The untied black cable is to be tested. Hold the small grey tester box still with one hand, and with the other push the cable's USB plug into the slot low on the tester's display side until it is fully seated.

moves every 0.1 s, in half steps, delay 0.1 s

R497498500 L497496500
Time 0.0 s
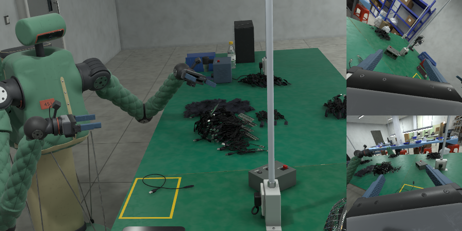C519 R418633643594507532533495406110e303737644 L527638757546507411421458456110e441711883

R497494500 L497492500
R497482500e503484500 L497482500e503484500
R497468500e502470501 L497468500e501468498
R496454502e503458500 L496452502e504456498
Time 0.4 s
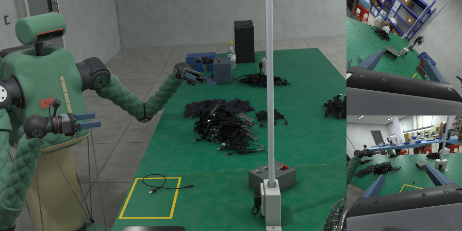C519 R418631643594507532533495406110e304735644 L527635756546507411421457456110e441710883

R496446502e508454493 L496446502e511454498
R497444500e509452492 L497444500e511452498
R497454500e504456498 L497452500e506456499
R497458500e500460503 L497456500e503458500
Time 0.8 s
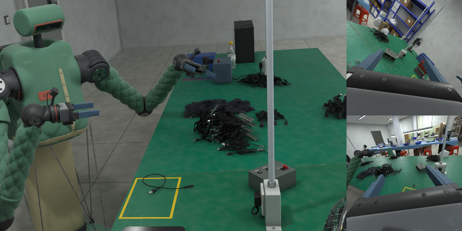C519 R418621643594507532533495406110e304725643 L527625757546507411421457456110e442700883

R496456499e502458501 L496454499e504456498
R496454499e503458500 L497454500e504456498
R497456500e503458500 L497456500e503456500
R497454500e503458500 L497454500e503456500
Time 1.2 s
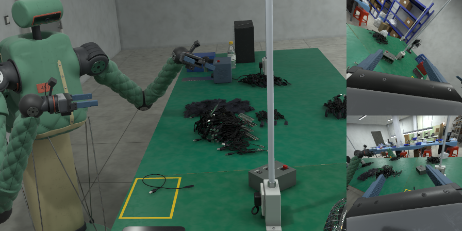C519 R418611643594507532533495406110e304716643 L527616757546507411421457456110e442691883

R496458502e500460503 L496456502e503458500
R496466502e497464508 L496464502e496462499
R497480500e497476510 L497478500e496472499
hold
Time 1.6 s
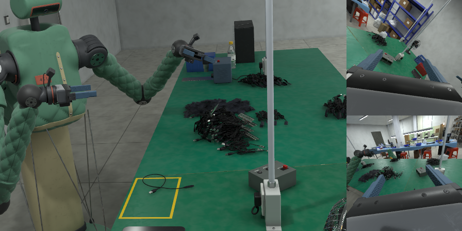C519 R418604643594507532533495406110e304708644 L527608757546507411421457456110e441682883

hold
L497496500
hold
hold
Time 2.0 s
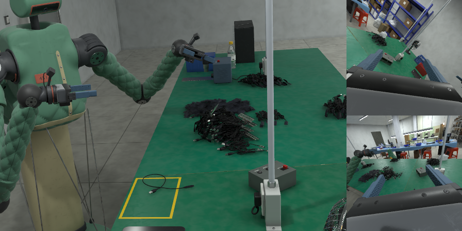C519 R418604643594507532533495406110e303707644 L527608756546507411421457456110e441681883

L487508487504506498460
L477524470509512494460
L464544448514520491460
L452560431520526487460e526470512
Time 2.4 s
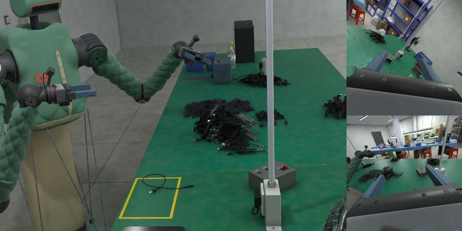C519 R418604643594507532533495406110e303707644 L525612752541510409418461459076e441680884

L445568420521530486476e540460513
L442570418524532485500
L442574418524534485500
L442576415525534484500
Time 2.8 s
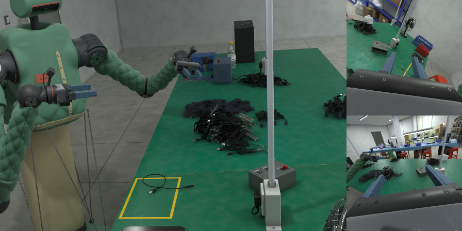C519 R418604643594507532533495406110e303707644 L514627734521522405407476473044e448673886

L442574418525534487500e588436487
L441574419525534487500e600424478
L442574418527534485500e613416468
L445570420524532485500e618412454
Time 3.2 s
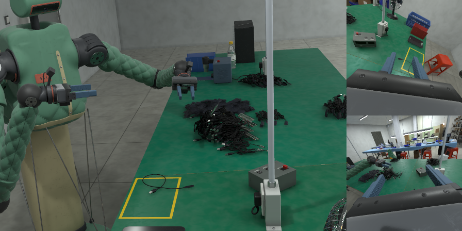C519 R418604643594507532533495406110e303707644 L502645716501538408401489495044e465661884

L454560435520528487500
L462546451517522491500
L466538456514518491500e582424449
L469536461513518493500e572434449
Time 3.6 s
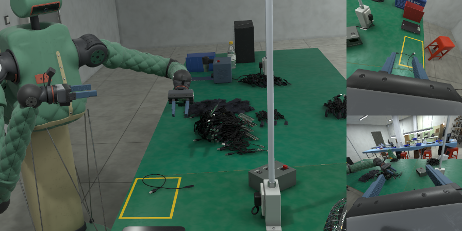C519 R418604643594507532533495406110e303707644 L493658702488552415401497513044e486645875

L474532468512516491500e543492447
L477528470510514493500e515556444
L476528469509514494500e499592439
L476528469509514494500e491598433
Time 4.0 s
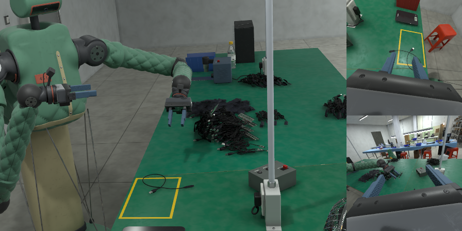C519 R418604643594507532533495406110e303707644 L488665695481559422403501524044e496642865

L471534463513516493500e495590424
L466546452514520491500
L462554444517522491500
L457562437520526487500
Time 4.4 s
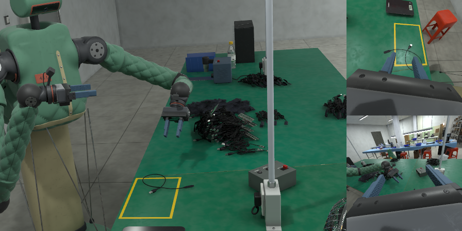C519 R418604643594507532533495406110e303706644 L483675685475568431407503537044e496660849

L451572430522532484500
L451576430524532485500
R496496502 L452576431524532485500
L454574435524530485500
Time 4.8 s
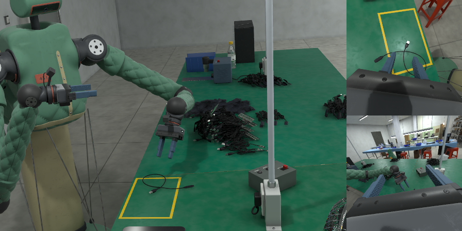C519 R418604643594507532533495406110e303706644 L473692670468581450418504558044e498672823

L457572437524530485500
L465558450517524488500e488530397
L479538469512516491500
L487520485506508495500
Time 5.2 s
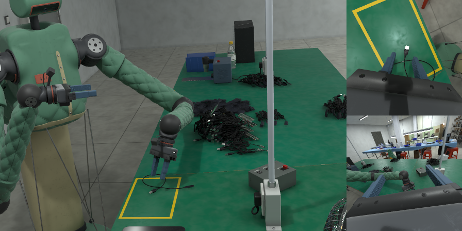C519 R418604643594507532533495406110e303706644 L465706658468590469432501573044e497679799

hold
hold
L499498502500500500500
L497500500500500500486
